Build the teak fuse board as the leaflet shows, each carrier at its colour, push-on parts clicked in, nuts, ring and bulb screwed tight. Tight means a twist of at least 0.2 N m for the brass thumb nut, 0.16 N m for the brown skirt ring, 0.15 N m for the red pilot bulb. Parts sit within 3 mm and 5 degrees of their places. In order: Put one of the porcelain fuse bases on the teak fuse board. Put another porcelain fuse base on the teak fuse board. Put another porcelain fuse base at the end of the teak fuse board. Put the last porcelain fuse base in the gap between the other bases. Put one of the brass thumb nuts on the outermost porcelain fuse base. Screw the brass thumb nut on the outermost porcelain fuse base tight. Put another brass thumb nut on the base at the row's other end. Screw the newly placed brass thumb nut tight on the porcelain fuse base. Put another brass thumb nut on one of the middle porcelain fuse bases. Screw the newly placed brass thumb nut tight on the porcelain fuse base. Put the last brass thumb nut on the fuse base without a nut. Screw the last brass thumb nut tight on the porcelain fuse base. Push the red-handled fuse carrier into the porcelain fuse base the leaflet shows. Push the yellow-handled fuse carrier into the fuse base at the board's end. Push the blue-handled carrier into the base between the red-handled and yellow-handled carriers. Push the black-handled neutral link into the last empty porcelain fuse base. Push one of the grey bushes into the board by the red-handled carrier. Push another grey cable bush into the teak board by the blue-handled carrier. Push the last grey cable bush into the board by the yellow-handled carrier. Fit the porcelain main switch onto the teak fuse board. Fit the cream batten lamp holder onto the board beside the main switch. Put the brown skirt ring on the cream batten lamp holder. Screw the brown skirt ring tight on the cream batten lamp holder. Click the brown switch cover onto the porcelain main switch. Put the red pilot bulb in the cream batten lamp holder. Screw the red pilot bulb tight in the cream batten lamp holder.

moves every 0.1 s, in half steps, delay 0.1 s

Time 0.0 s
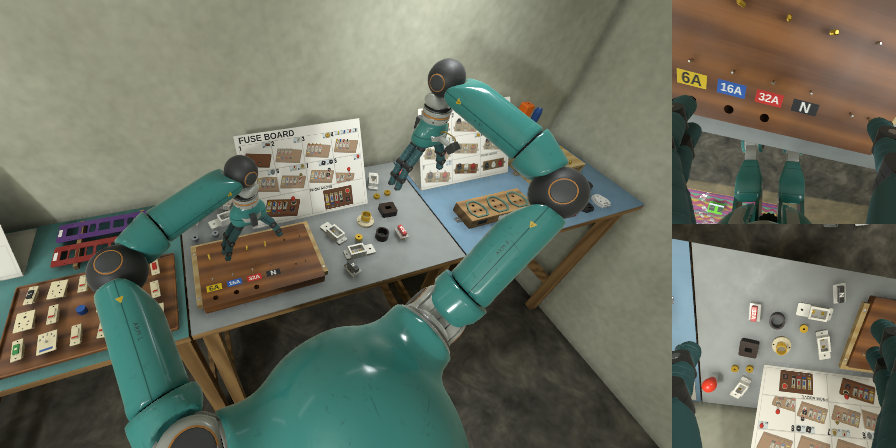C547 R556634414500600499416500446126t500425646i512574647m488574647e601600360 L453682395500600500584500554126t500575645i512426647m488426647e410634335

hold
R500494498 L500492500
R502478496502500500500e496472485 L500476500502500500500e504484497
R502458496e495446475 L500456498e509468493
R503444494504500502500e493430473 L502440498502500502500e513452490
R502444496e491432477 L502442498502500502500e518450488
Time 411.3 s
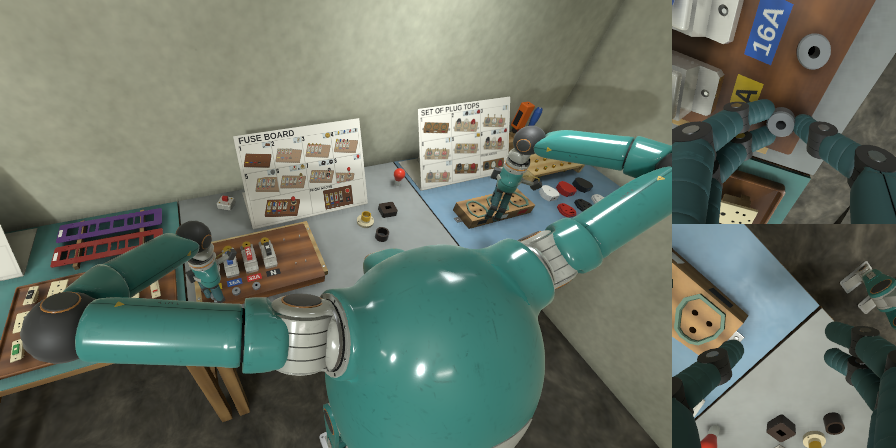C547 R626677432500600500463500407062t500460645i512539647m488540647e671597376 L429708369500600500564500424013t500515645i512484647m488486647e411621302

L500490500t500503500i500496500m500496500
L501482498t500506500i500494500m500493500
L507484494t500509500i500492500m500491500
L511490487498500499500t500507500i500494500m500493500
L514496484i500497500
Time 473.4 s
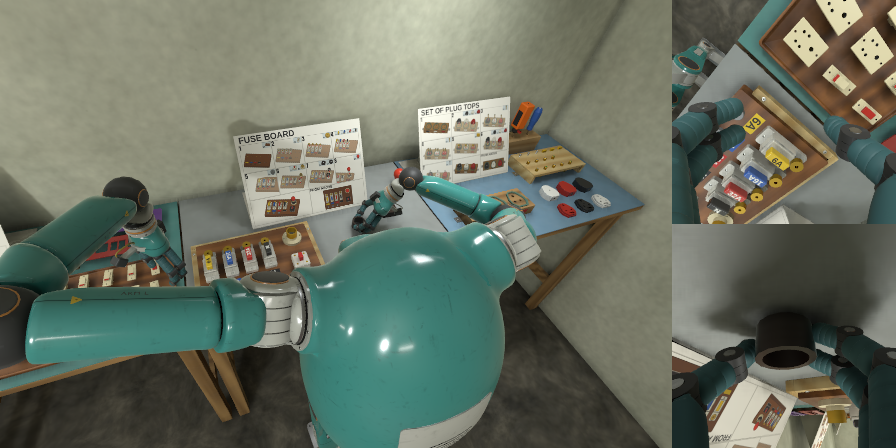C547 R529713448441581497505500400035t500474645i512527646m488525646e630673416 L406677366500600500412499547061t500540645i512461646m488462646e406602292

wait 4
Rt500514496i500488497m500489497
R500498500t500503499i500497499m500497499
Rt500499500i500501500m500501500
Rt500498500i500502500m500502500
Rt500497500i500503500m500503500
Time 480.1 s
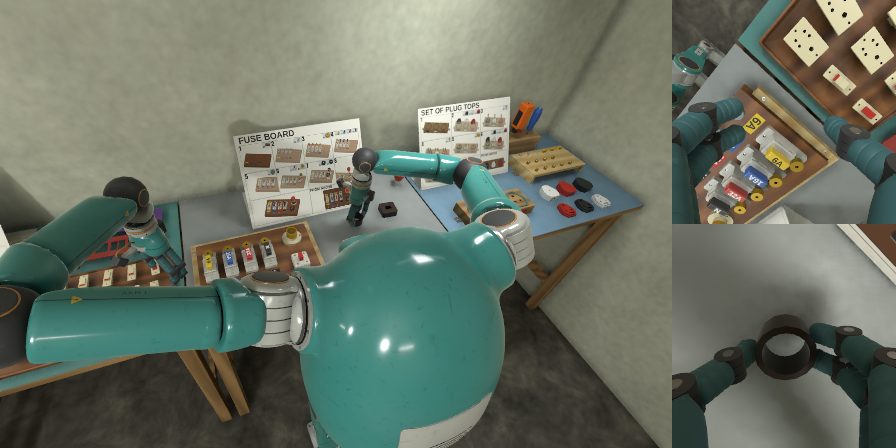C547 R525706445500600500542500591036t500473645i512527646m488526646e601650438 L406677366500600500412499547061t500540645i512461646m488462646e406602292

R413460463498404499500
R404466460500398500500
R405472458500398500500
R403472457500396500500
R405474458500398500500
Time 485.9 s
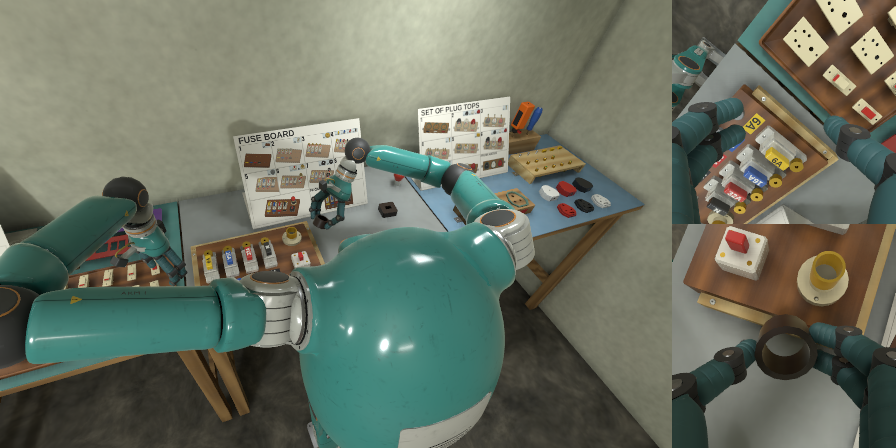C547 R500693429457584466437500578036t500473645i512527646m488526646e594655437 L406677366500600500412500547061t500540645i512461646m488462646e406602292

R570520511477554538500e646562428
R569522511483554541500
R567524510487552542500
R566526507490552543500
R561528508497550544500
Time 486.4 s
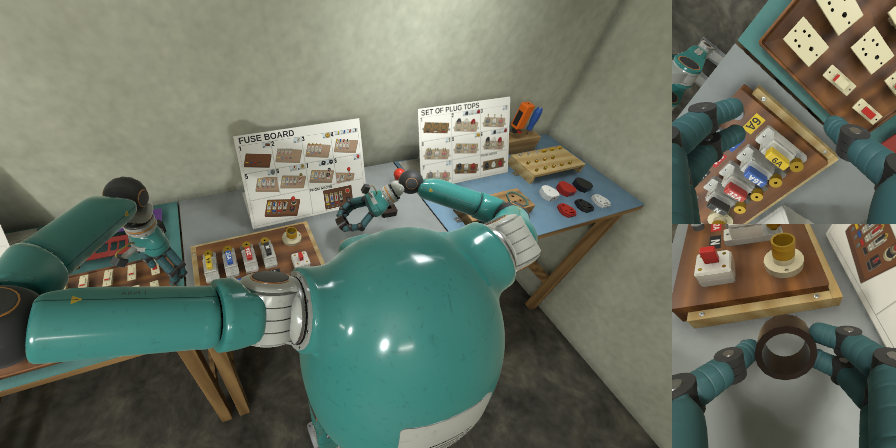C547 R518698433418555485482500598036t500473645i512527646m488526646e632671417 L406677366500600500412500547061t500540645i512461646m488462646e406602292

R555528506500548540500
R543532505501538530500
R529536502501526520500
R515532501501512509500
R504524501
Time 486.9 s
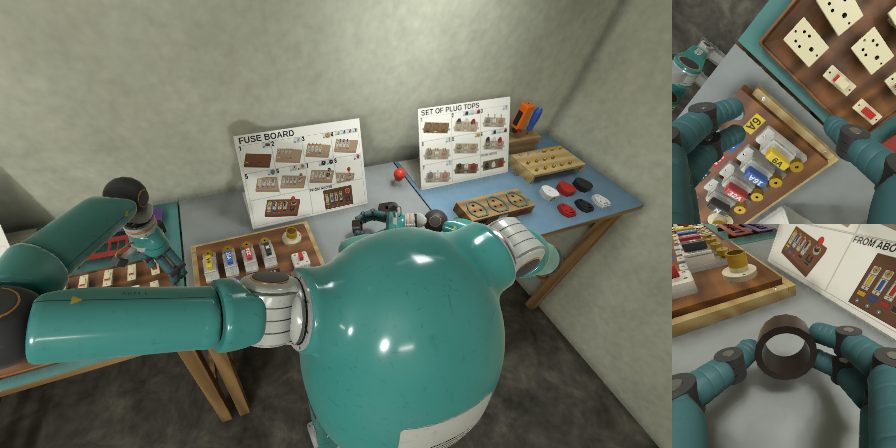C547 R529706435406530516517500599036t500473645i512527646m488526646e648682388 L406677366500600500412500547061t500540645i512461646m488462646e406602292

R498514499
R498506499500500500500
R500502500t500515496m500487496
hold
hold
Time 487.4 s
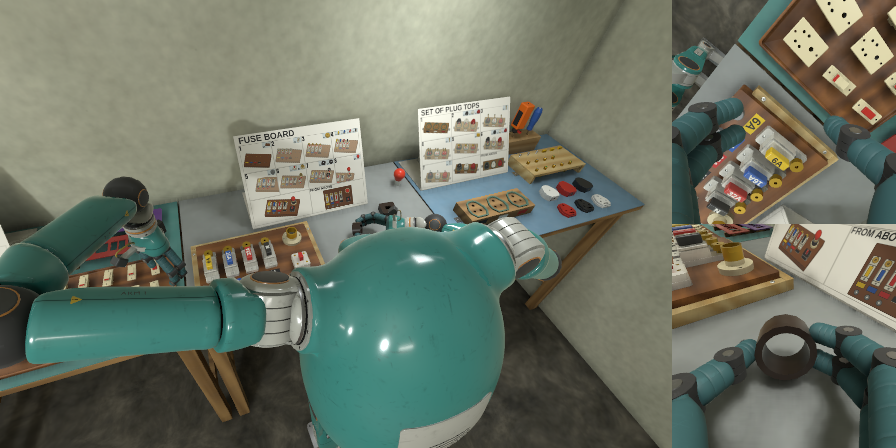C547 R529708435406529516517500599036t500473645i512527646m488526646e648684387 L406677366500600500412500547061t500540645i512461646m488462646e406602292

hold
hold
R500504500
R500508500
R500510500
R500510500
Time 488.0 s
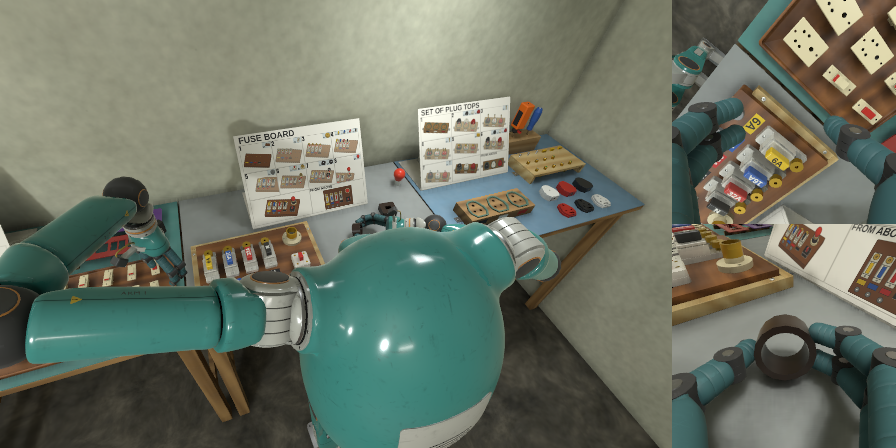C547 R529709435406529516517500599036t500472645i512526646m488526646e648684387 L406677366500600500412500547061t500540645i512461646m488462646e406602292

R501510498
R501510498
R500510500
R500510500
R500500500
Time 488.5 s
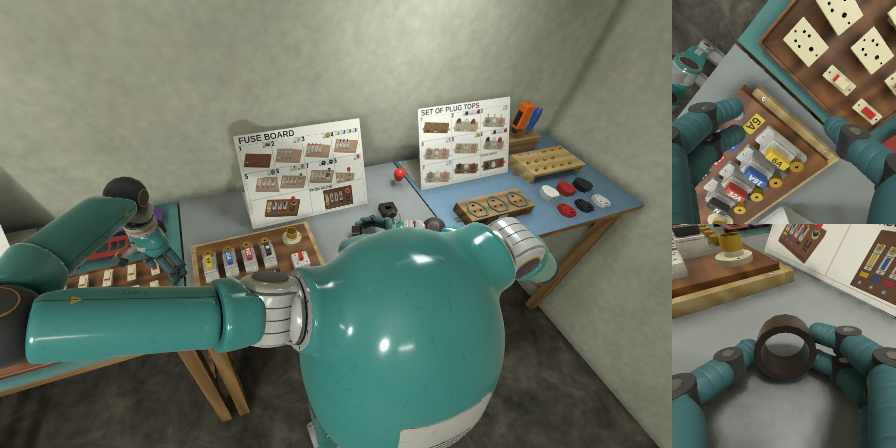C547 R529711435406529516517500599036t500472645i512526646m488525646e647686385 L406677366500600500412500547061t500540645i512461646m488462646e406602292

hold
hold
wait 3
Rm500489497
Rt500507499i500494499m500495499
R500498500t500499500i500501500m500501500
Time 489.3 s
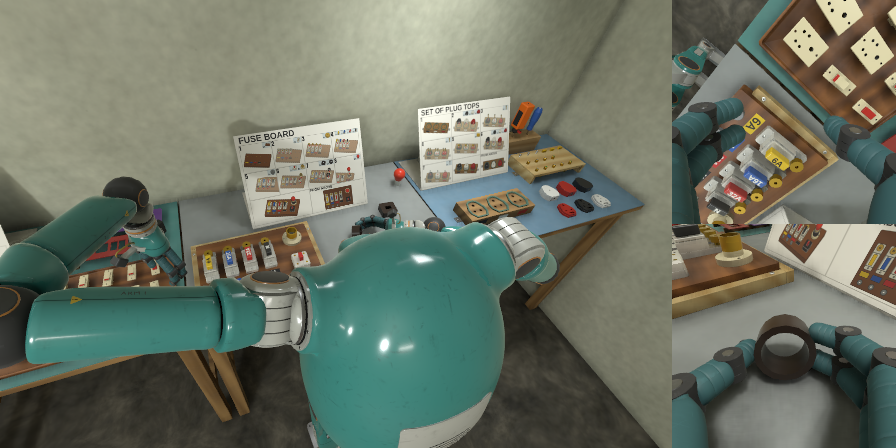C547 R529711435406529516517500599036t500472645i512526646m488526646e647685385 L406677366500600500412500547061t500540645i512461646m488462646e406602292

Rt500498500i500502500m500502500
Rt500498500i500503500m500503500
Rt500497500i500504500m500504500
Rt500493500i500507500m500507500
Rt500494500
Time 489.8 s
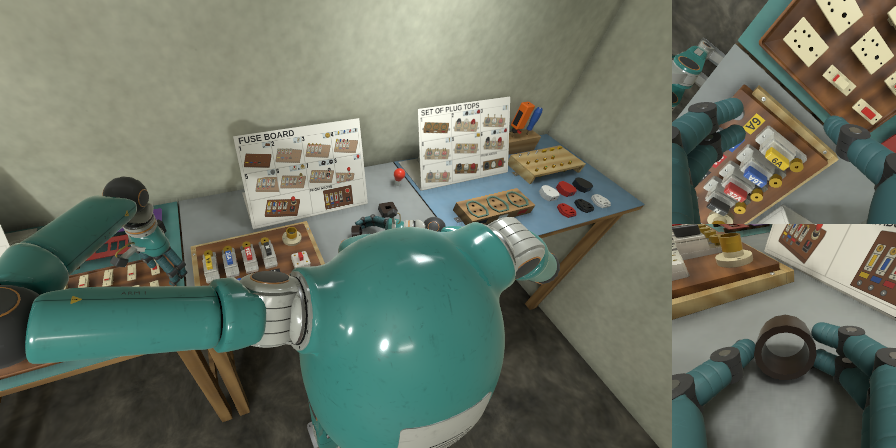C547 R529711435406529516517500599044t500469646i512530647m488530646e647685386 L406677366500600500412500547061t500540645i512461646m488462646e406602292

Rm500505500
hold
Rt500499500
Ri500501500
hold
R500500500499500497500t500498500i500503500m500503501
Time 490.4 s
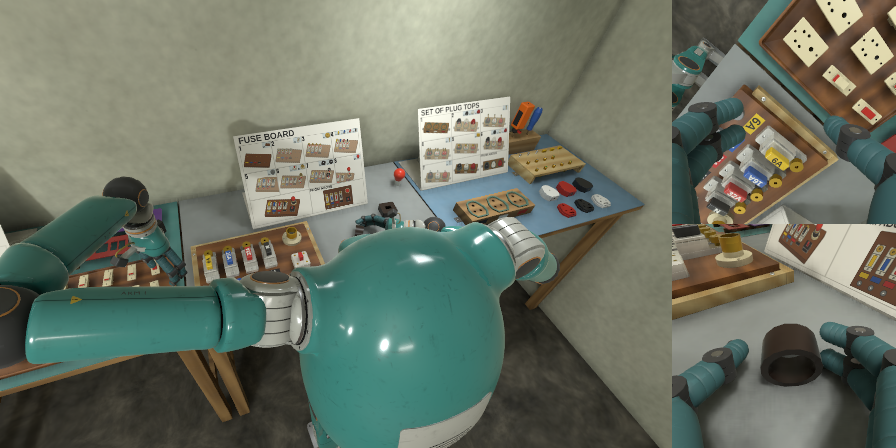C547 R529711435406529516517500599055t500463645i512535647m488535646e647685386 L406677366500600500412500547061t500540645i512461646m488462646e406602292

R499496502497500484500e504480525
R497492501495500468500t500498500
R495490502491498454500m500501500
R496492505489500443500
R495490507487502431500
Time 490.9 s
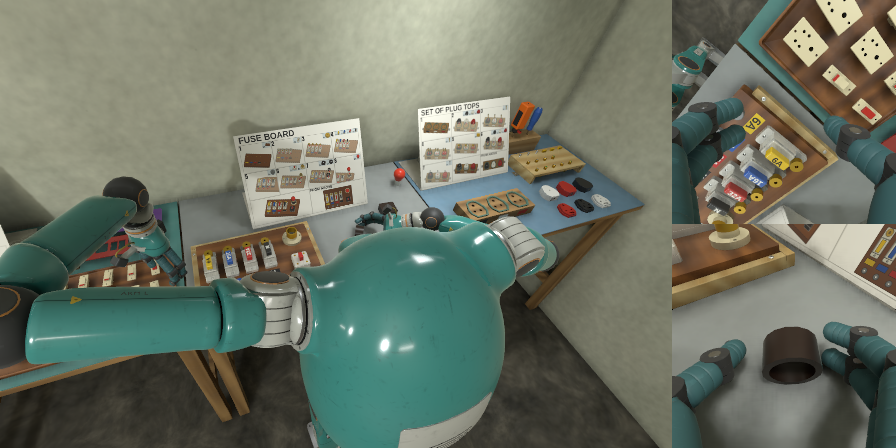C547 R529710435414549514516500599059t500461645i512538646m488538647e646680394 L406677366500600500412500547061t500540645i512461646m488462646e406602292

R493492506486502424500
R491492507486500418500
R490496505485500413500
R488496504485498413500
R487498501483498413500e329438581
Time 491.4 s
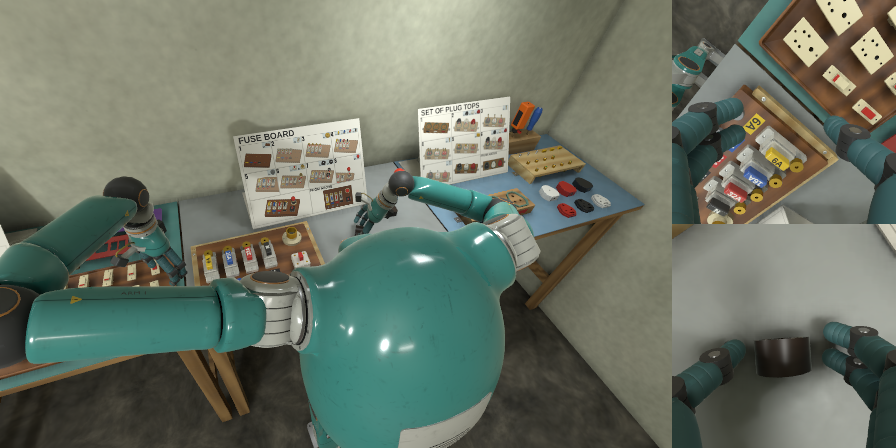C547 R528710436466594506517500599059t500461645i512538646m488538647e621670424 L406677366499600500412499547061t500540645i512461646m488462646e406602293

R487502500485498413500e331414565
R487504500486498416500e336404544
R490502503487500425500e344414517
R491504501489500432500e353436492
R493504502492500442500e372460476
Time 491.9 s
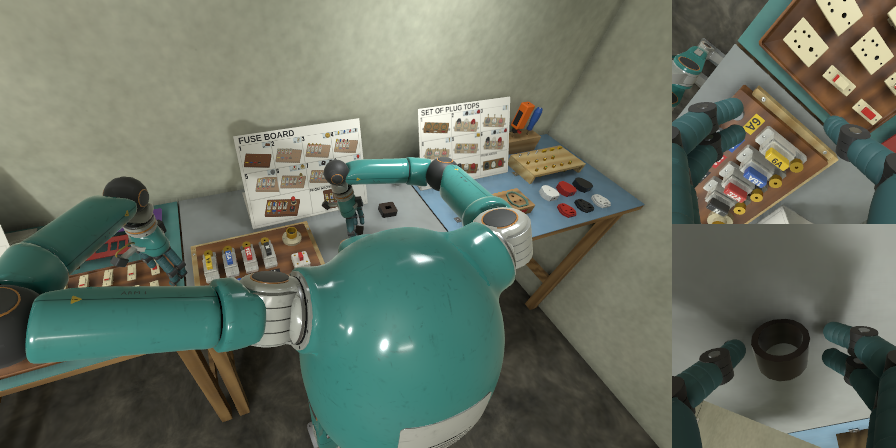C547 R527711436541591493515500599060t500461645i512538646m488538647e578650438 L406677366500600500412500547061t500540645i512461646m488462646e406602293

R493508502492500452500e390480468
R495506502495500473500e434492476
R497500501500500489500
hold
hold
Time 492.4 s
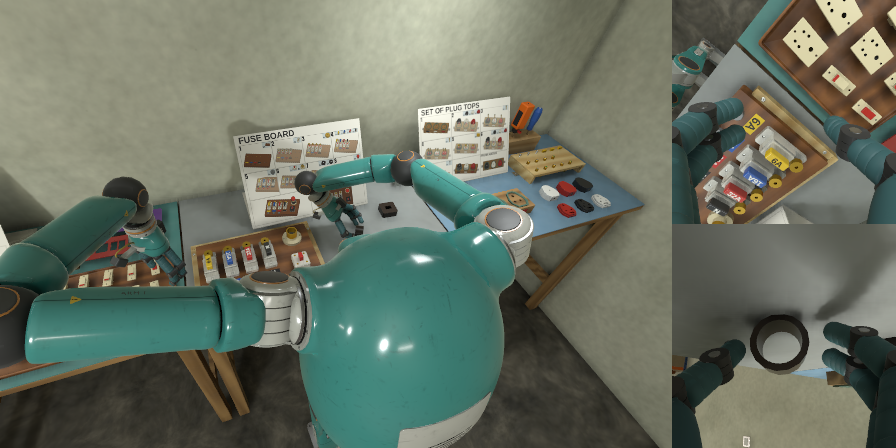C547 R526712437570570489515500599060t500461645i512538646m488538647e554644432 L406677366500600500412499547061t500540645i512461646m488462646e406602292

R503506497
R506508496e503494503
hold
hold
hold
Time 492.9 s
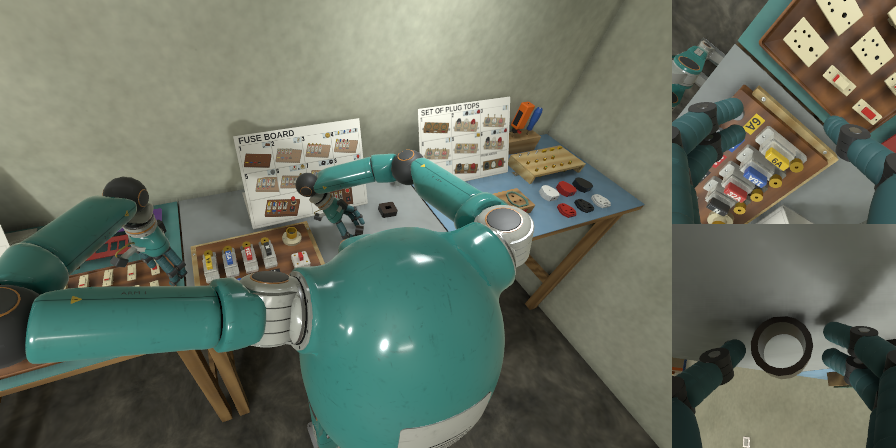C547 R527713436570571489515500599060t500461645i512538646m488538647e555643433 L406677366500600500412500547061t500540645i512461646m488462646e406602292

R500500500t500505500i500495500m500495500
hold
Rt500505500i500495500m500495500
Rt500505500i500495500m500495500
Rt500505500i500495500m500495500
Rt500505500i500495500m500495500
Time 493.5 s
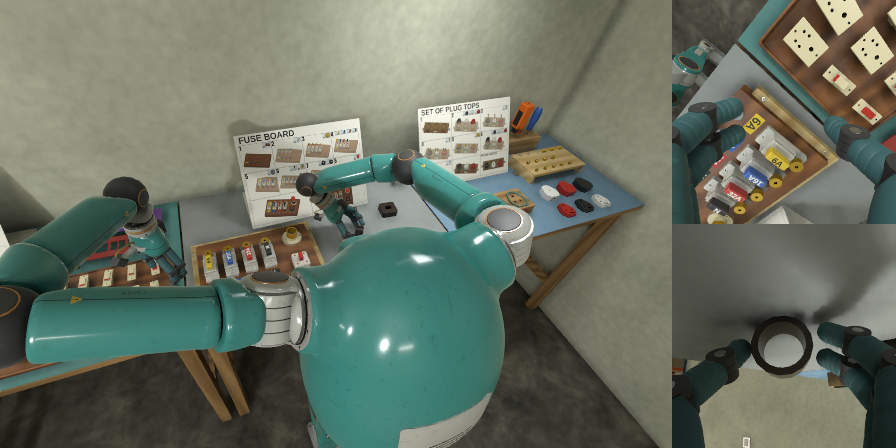C547 R527713436570571489515500599049t500467646i512533647m488533647e555643433 L406677366500600500412500547061t500540645i512461646m488462646e406602292

Rt500505500i500495500m500494500
Rt500505500i500495500m500494500
Rt500501500i500499500m500499500
Rt500509497i500494498m500493498
Rt500518494i500488496m500487496
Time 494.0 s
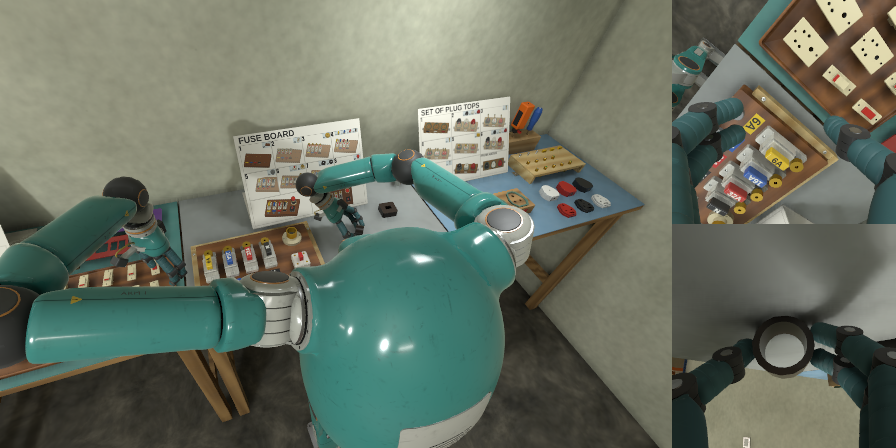C547 R527713436570571489515500599040t500471646i512528647m488528647e555643433 L406677366500600500412500547061t500540645i512461646m488462646e406602292

Rt500524491i500482495m500482494
hold
Rm500482495
hold
hold
hold
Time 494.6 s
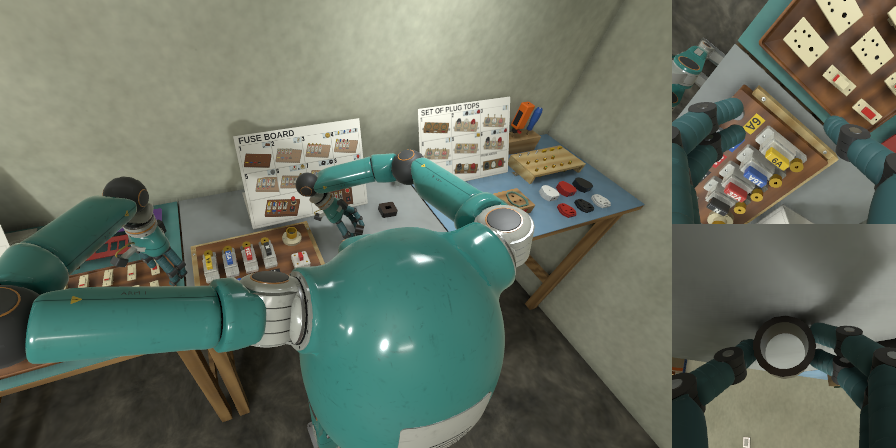C547 R527713436570571489515500599037t500473645i512527646m488527647e555643433 L406677366500600500412500547061t500540645i512461646m488462646e406602292

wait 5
R500496500
R500492500501500503500e503482503
R502486501503498516500e522454515
R503484499505498532500e550434527
R506486500507500545500e584436533
R509492499507500556500
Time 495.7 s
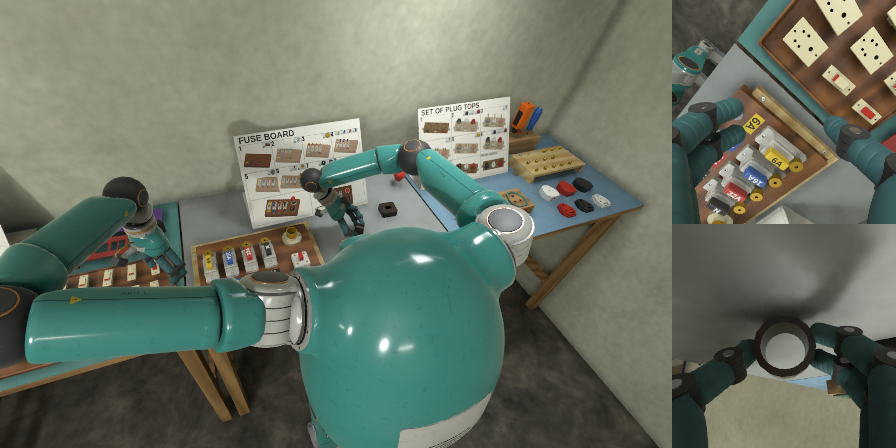C547 R527710436561578492514499599037t500473645i512527646m488527647e560635436 L406677366500600500412500547061t500540645i512461646m488462646e406602292

R509494499509500563500e633478526
R510496497509500567500e648494515
R511498498510500572500
R511498500511500573500
R511504498510500572500
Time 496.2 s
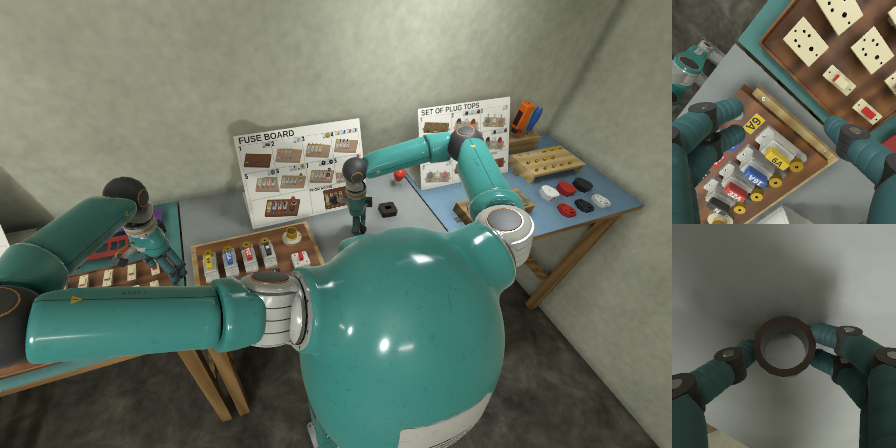C547 R528709436501600501515499599037t500473645i512527646m488527647e604629440 L406677366500600500412500547061t500540645i512461646m488462646e406602292

R511506498510500570500
R511508500510500566500
R509508499508498558500
R507510498506498551500
R505510498506500541500
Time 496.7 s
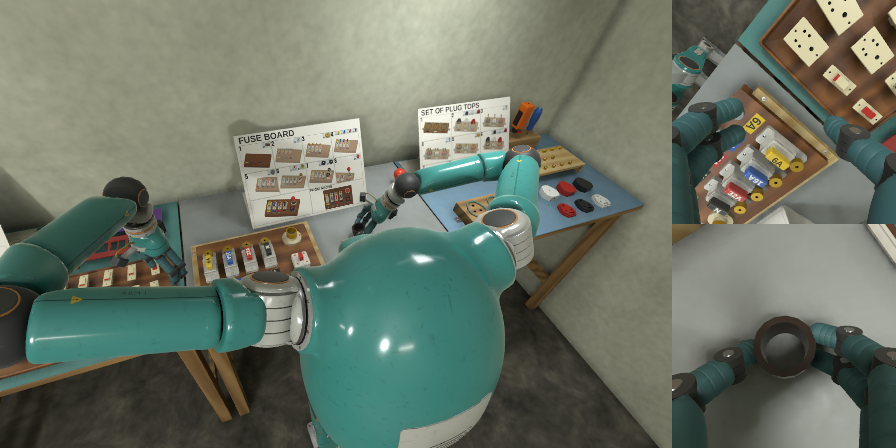C547 R529710436449585508515500599037t500473645i512527646m488527647e630635430 L406677366500600500412500547061t500540645i512461646m488462646e406602292

R503506499504500523500
R502504501501500509500
hold
R500502500
R500500500
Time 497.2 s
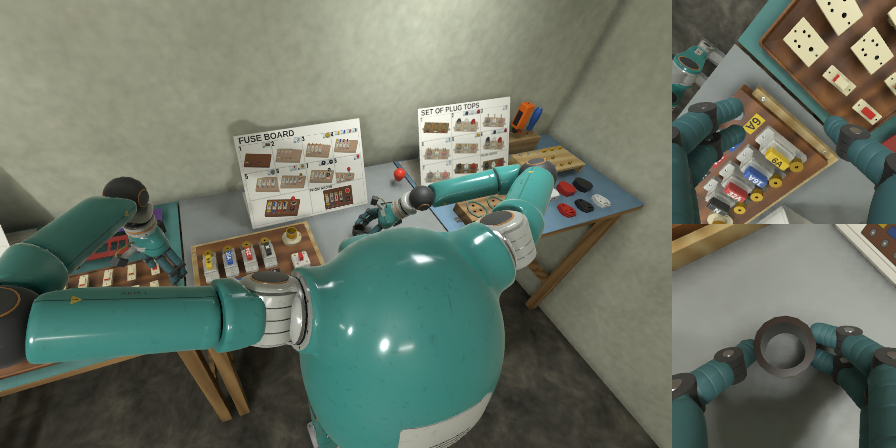C547 R529711436433573510515500599037t500473645i512527646m488527647e638639424 L406677366500600500412500547061t500540645i512461646m488462646e406602292

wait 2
R500504500
R500508500
R500510500
R500510500
R500510500
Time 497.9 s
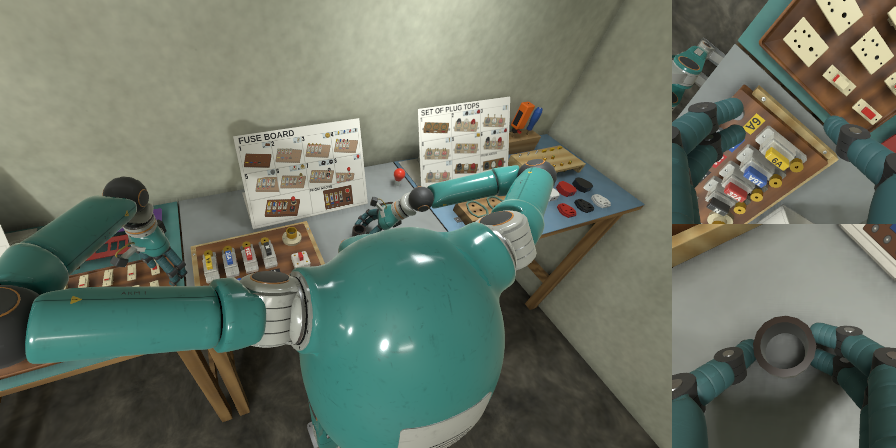C547 R529712436433574510515500599037t500473645i512527646m488527647e638640424 L406677366500600500412500547061t500540645i512461646m488462646e406602292

R500508500
R500500500
hold
hold
hold
hold
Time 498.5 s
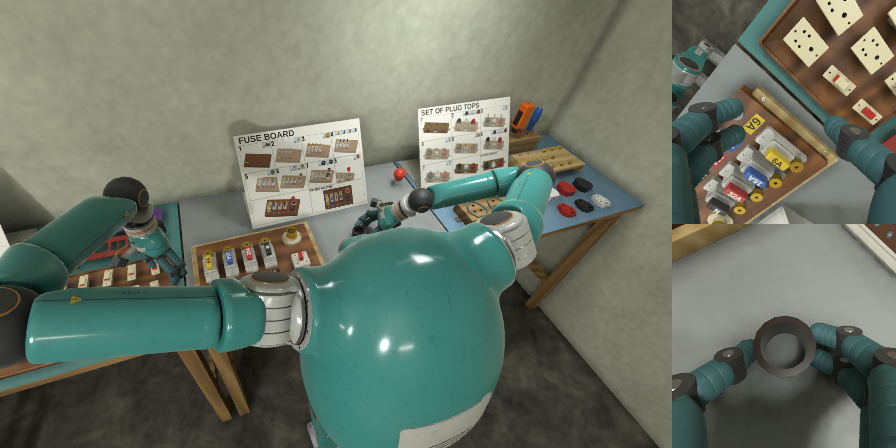C547 R529713436433574510515500599037t500473645i512527646m488527646e638641424 L406677366500600500412500547061t500540645i512461646m488462646e406602292

hold
Rt500520493i500484495m500483495
R500498500t500509498i500493498m500492498
Rt500499500i500501500m500501500
Rt500498500i500502500m500502500
Rt500498500i500503500m500503500
R498500499501500498500t500497500i500504500m500504500
R497496501497500484500t500491500i500509500m500509500
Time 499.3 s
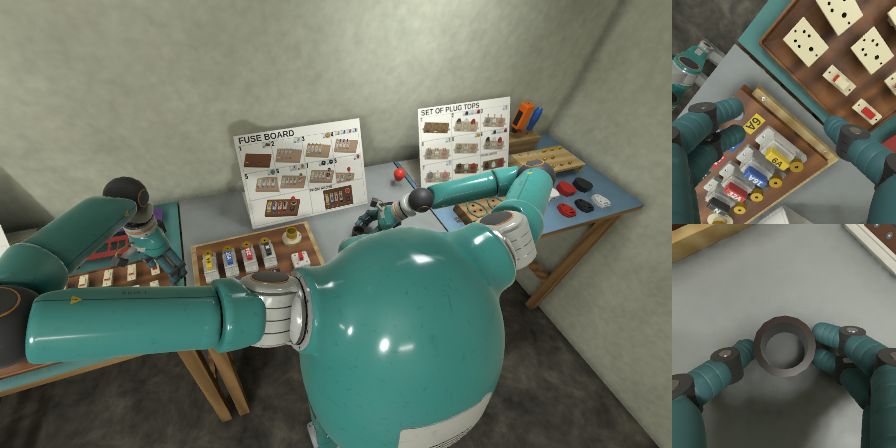C547 R530713436433574510515500599042t500470645i512530646m488530647e638641424 L406677366500600500412500547061t500540645i512461646m488462646e406602292

R496494500495500468500
R493492502492500452500
R491496501491500443500i500502500
R489496500490500441500
R491498501490500441500
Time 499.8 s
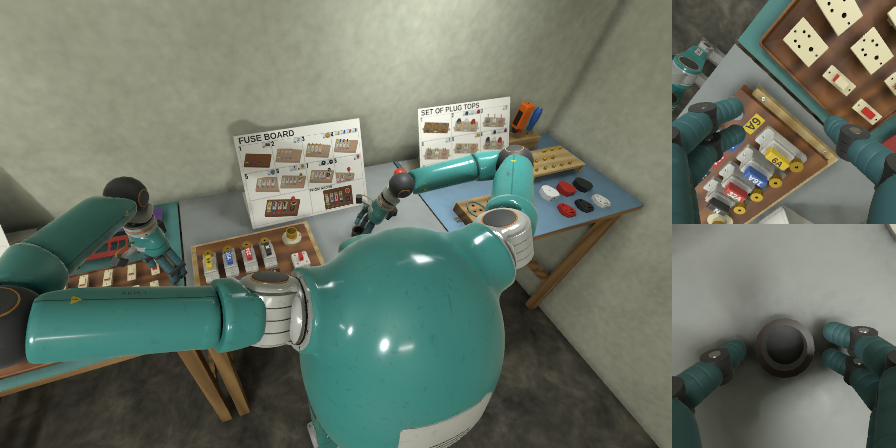C547 R529712436470595504515500599059t500462645i512538646m488538647e618634435 L406677366500600500412499547061t500540645i512461646m488462646e406602292

R493498502492500448500
R494500500494500457500
R496502499496500475500
hold
hold
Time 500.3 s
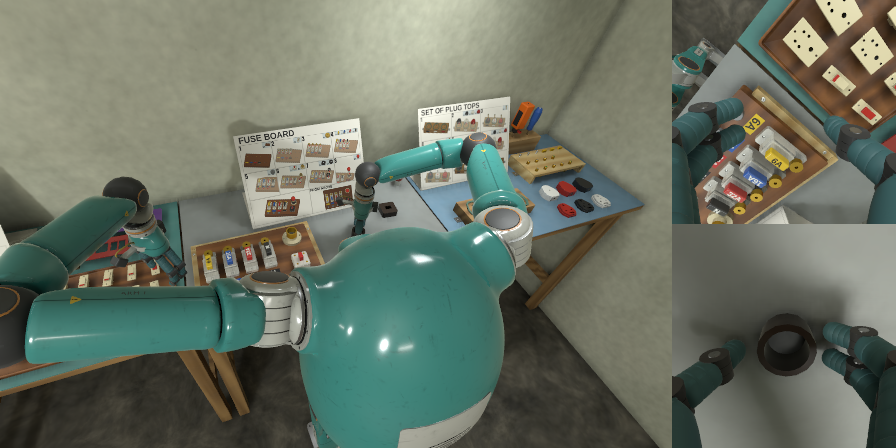C547 R528712436500600499515501599059t500461645i512538646m488538647e600632440 L406677366500600500412500547061t500540645i512461646m488462646e406602292

hold
R501504503
R503508503t500504500i500496500m500496500
Rt500505500i500495500m500495500
Rm500495500
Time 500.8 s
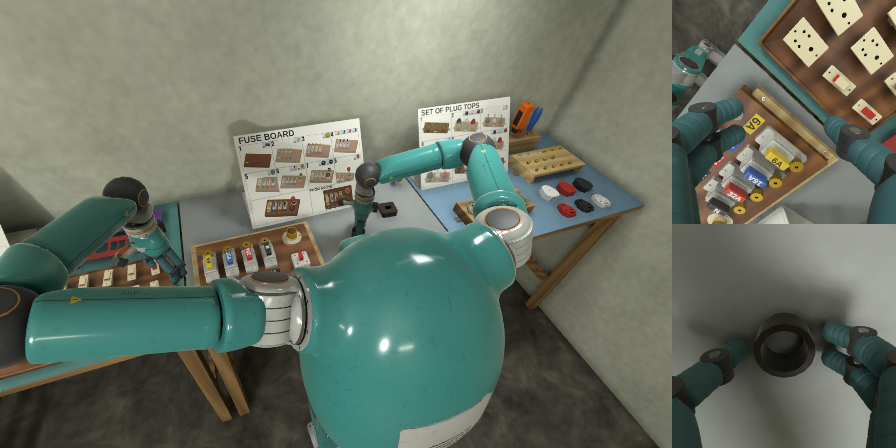C547 R529713436500600500515500599054t500464645i512535646m488535647e601633440 L406677366500600500412500547061t500540645i512461646m488462646e406602292

Rt500505500i500495500m500495500
Rt500504500i500495500m500495500
Rt500504500i500495500m500495500
Rt500504500i500495500m500495500
Rt500504500i500495500m500495500
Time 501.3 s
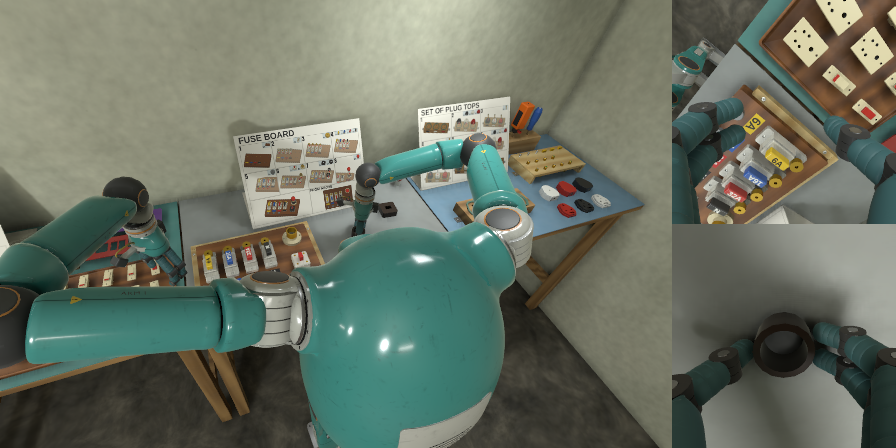C547 R529713436500600500515500599042t500469645i512529646m488529647e601633440 L406677366500600500412500547061t500540645i512461646m488462646e406602292

Rt500504500i500495500m500495500
Rt500499500i500501500m500495500
Rt500501500i500499500m500499500
Rt500508498i500494498m500495498
Rt500516496i500488497m500490497
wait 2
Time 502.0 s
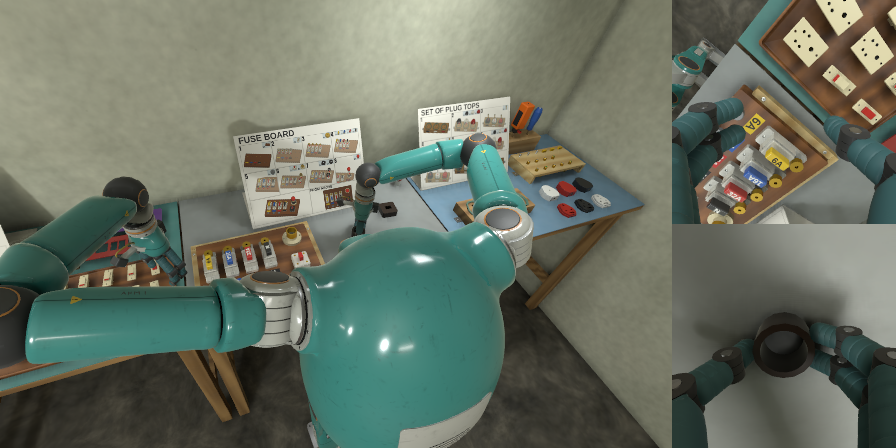C547 R529713436500600500515500599036t500472645i512527646m488525646e601633440 L406677366500600500412500547061t500540645i512461646m488462646e406602292

Rm500490497
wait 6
R498484499
R492466499500494500500
R468450494500470500500
R439446486500444500500e442468506
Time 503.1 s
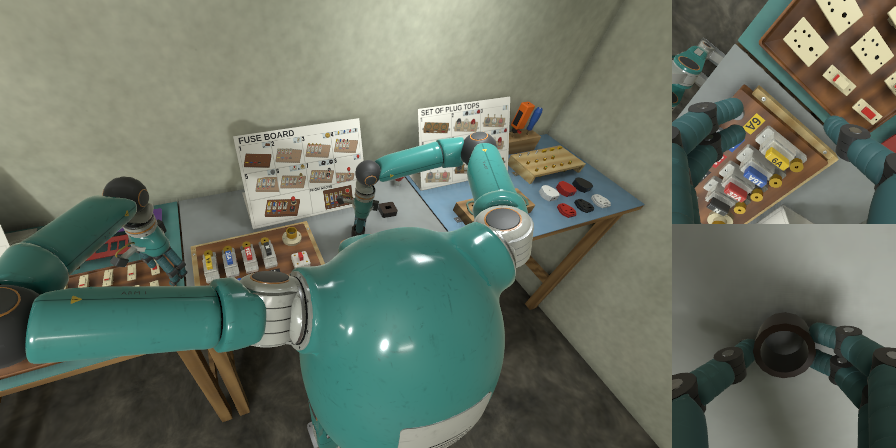C547 R528710436500600500513500599036t500472645i512527646m488525646e600631440 L406677366500600500412500547061t500540645i512461646m488462646e406602292

R408448478501420498500
R389456476501406498500
R379462474500402500500t500515495i500488497m500489497
R382466473500402500500t500517495i500487497m500488497
R386472473500404500500t500519494i500485496m500486496
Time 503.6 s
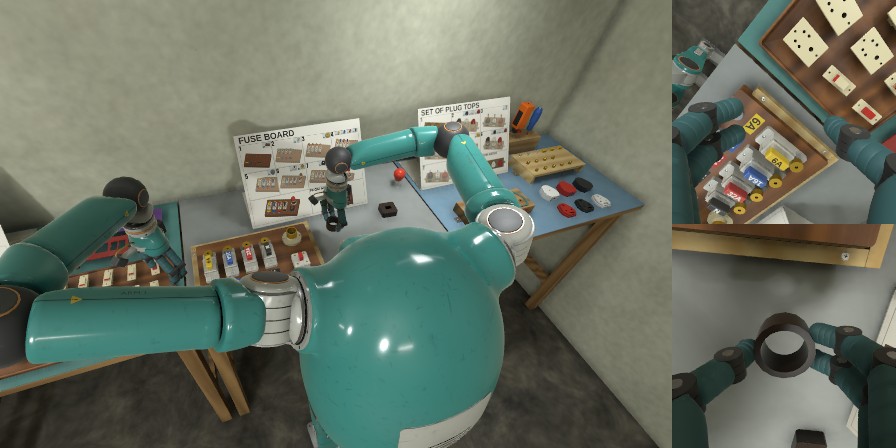C547 R504698431500600500444500583036t500472645i512527646m488524646e577626440 L406677366500600500412500547061t500540645i512461646m488462646e406602292

R394478475500412500500i500484496
R411486480500428500500m500485496
R433492486502444501500
R459500491501466503500
R476504495499484502500
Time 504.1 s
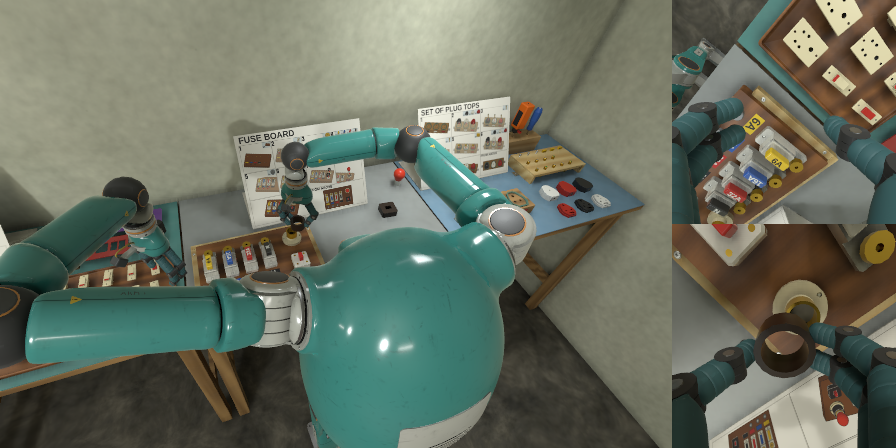C547 R479693425501600500403501525035t500473645i512526646m488524646e552626433 L406677366500600500412500547061t500540645i512461646m488462646e406602292

R490506498499494502500
R496504499
hold
hold
R500502500
R498506499
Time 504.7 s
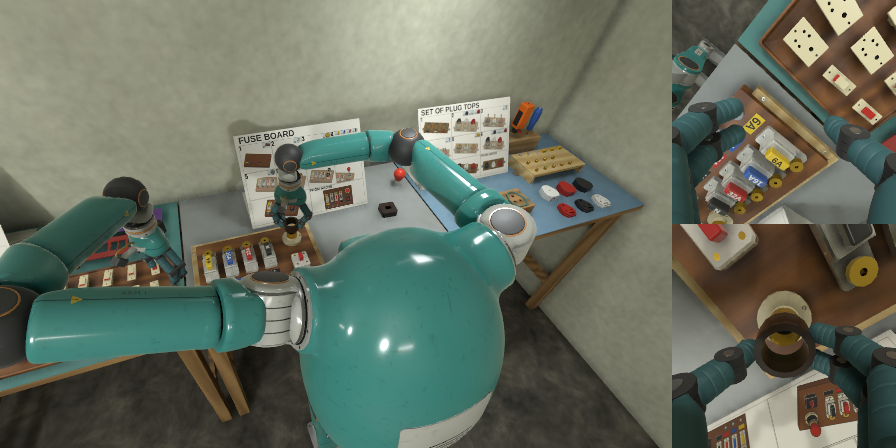C547 R475693424500600500401500517035t500473645i512526646m488524646e550626431 L406677366500600500412500547061t500540645i512461646m488462646e406602292

R498510499
R500510500
R500510500
R500510500
R500510500
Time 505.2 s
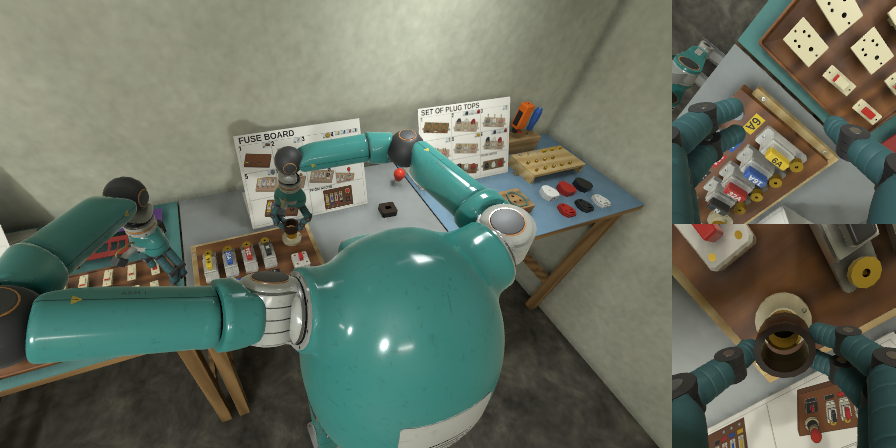C547 R475696424500600500401500517035t500473645i512526646m488524646e549628431 L406677366500600500412500547061t500540645i512461646m488462646e406602292

R500510500
R500510500
R500500500
hold
hold
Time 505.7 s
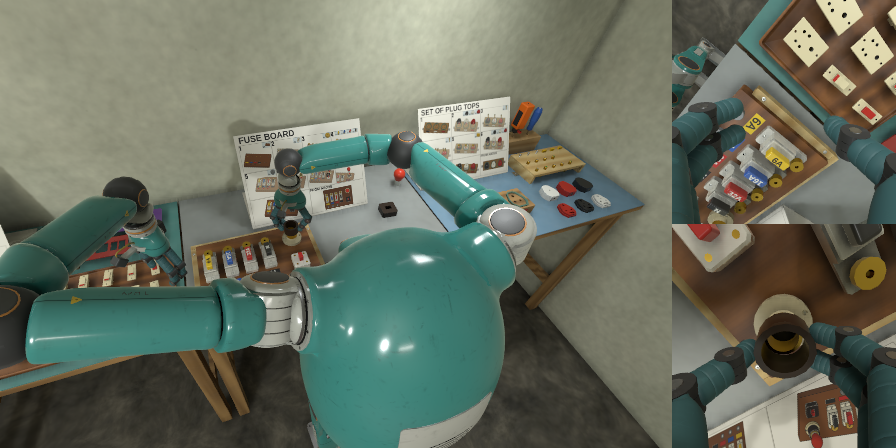C547 R475697424500600500401500517035t500473645i512527646m488524646e549628431 L406677366500600500412500547061t500540645i512461646m488462646e406602292

hold
hold
hold
R500492500
R500486500
R500484500
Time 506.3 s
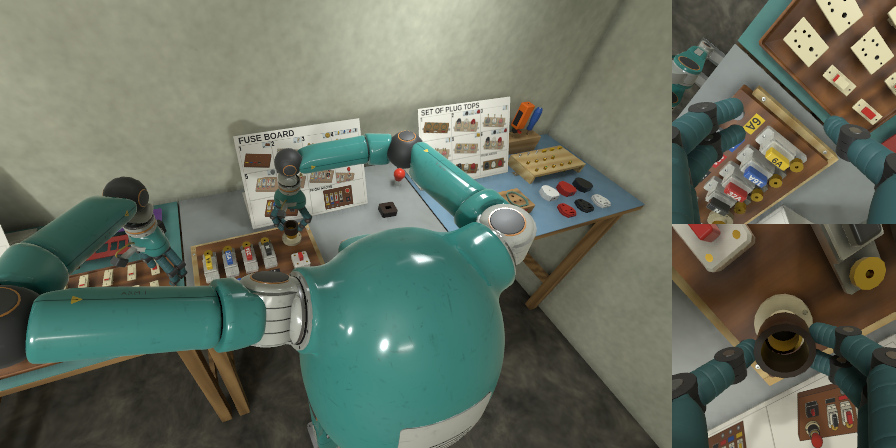C547 R475696424500600500402500517035t500473645i512527646m488524646e549628431 L406677366500600500412500547061t500540645i512461646m488462646e406602292

R500490500
R500494500
hold
hold
hold
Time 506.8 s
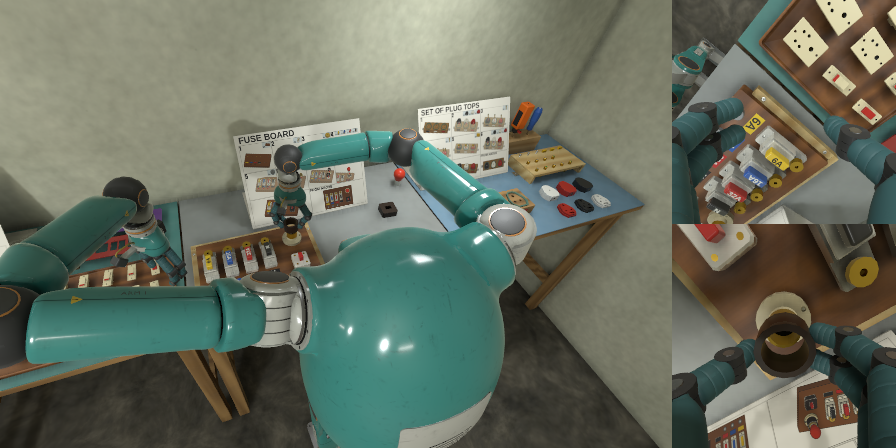C547 R475694424500600500401500517035t500473645i512527646m488524646e549627431 L406677366500600500412500547061t500540645i512461646m488462646e406602292

R501502498
R501506498
R501510498
R500510500
R500510500
R500512500
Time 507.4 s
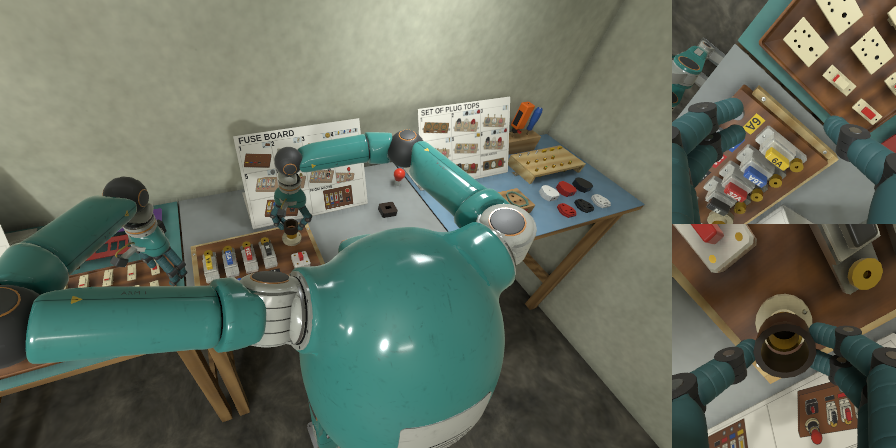C547 R475696423500600500402500517035t500473645i512527646m488524646e549628431 L406677366500600500412500547061t500540645i512461646m488462646e406602292

R500512500
R500510500
R500510500
R500510500
R500510500500498500500
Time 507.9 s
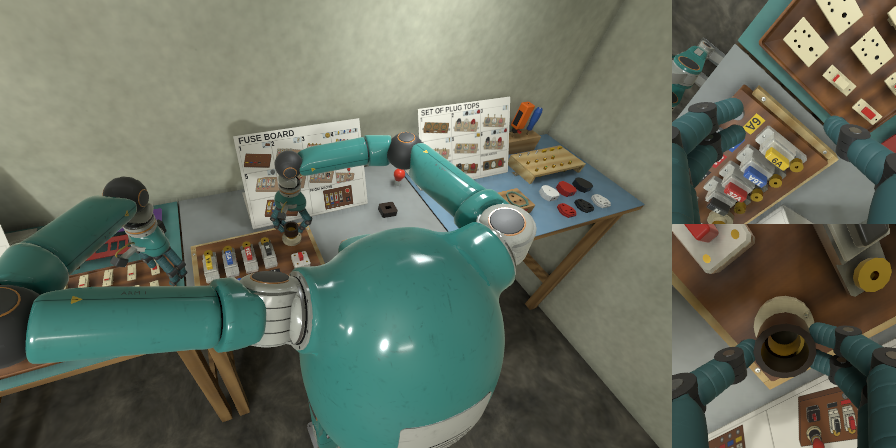C547 R475699423500600500402500517035t500473645i512527646m488524646e549629431 L406677366500600500412500547061t500540645i512461646m488462646e406602292

R500510500
R500512500
R500510500
R500510500
R500510500
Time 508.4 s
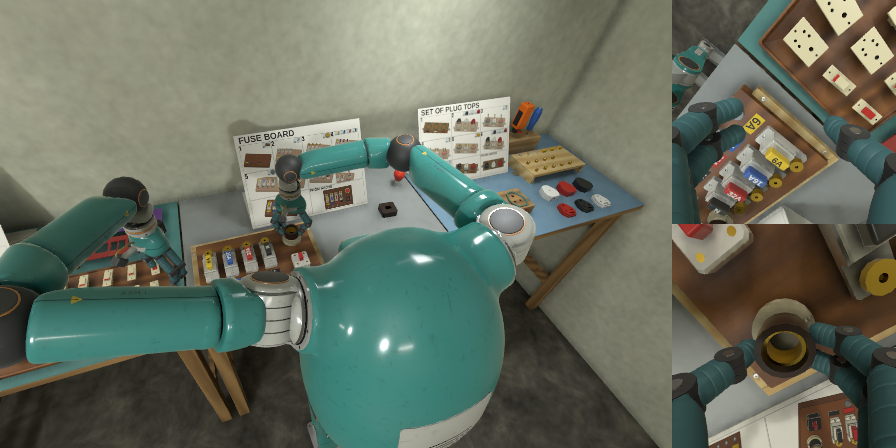C547 R475701423500600500401500516035t500473645i512527646m488524646e549631431 L406677366500600500412500547061t500540645i512461646m488462646e406602292

R500508500
R500500500
hold
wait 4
R501500498500508500500
R499500497500546500500
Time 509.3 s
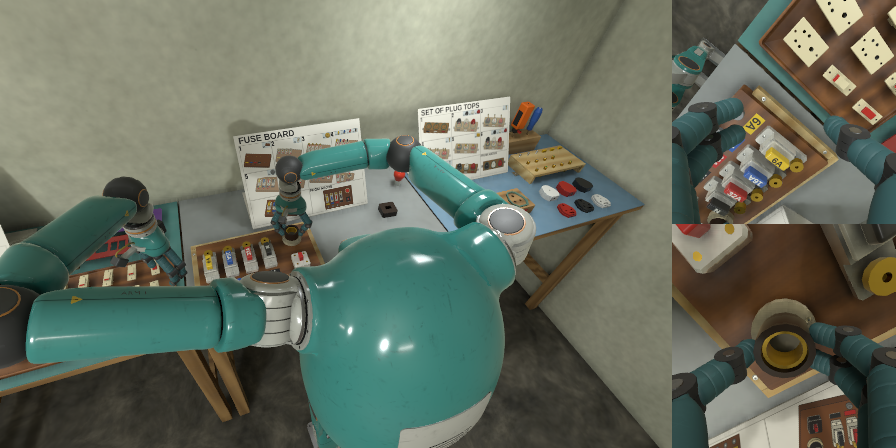C547 R475702424500600500401500516035t500473645i512526646m488524646e549631431 L406677366500600500412500547061t500540645i512461646m488462646e406602292

R499500497500588500500
R498500499500608500500
R498500499500612500500
R498500499500612500500
R498500499500614500500
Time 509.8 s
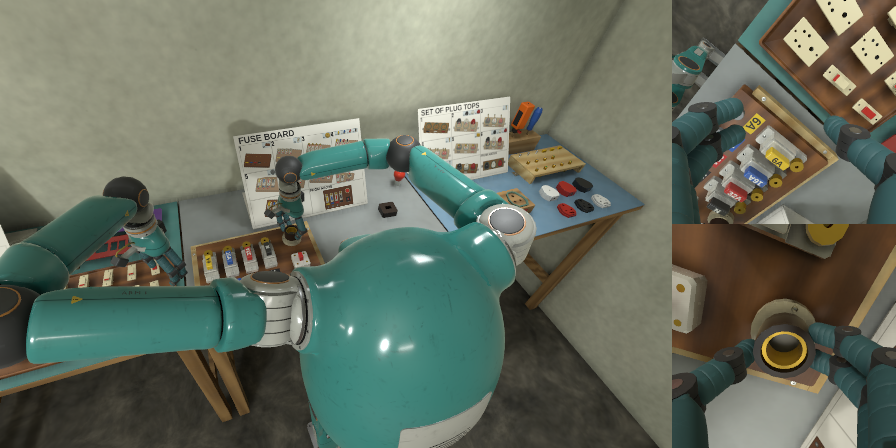C547 R475702423500600500438500579035t500473645i512526646m488524646e549631431 L406677366500600500412500547061t500540645i512461646m488462646e406602292

R497500501501612503500
R497500501501614503500
R497500503499612502500
R497500503500612500500
R497500503502614501500
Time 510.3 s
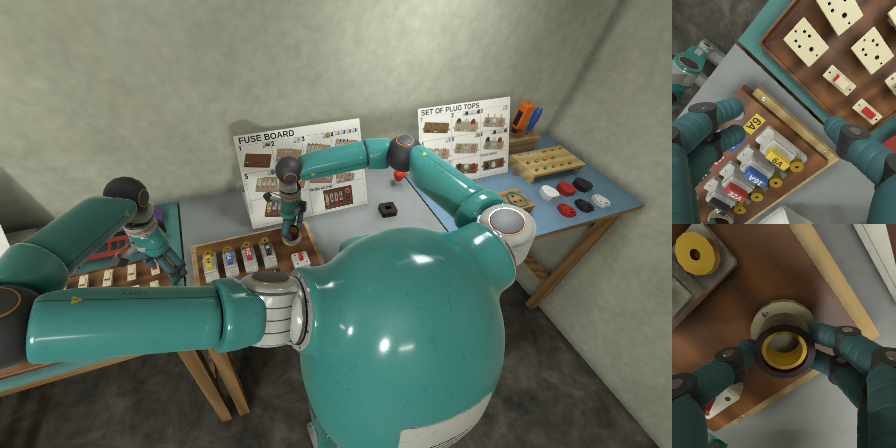C547 R475702423500600500536500593035t500473645i512526646m488524646e549631431 L406677366500600500412499547061t500540645i512461646m488462646e406602292

R499500504502614501500
R498500506501614503500
R500500506499614502500
R500500506500612500500
R500500506500614500500
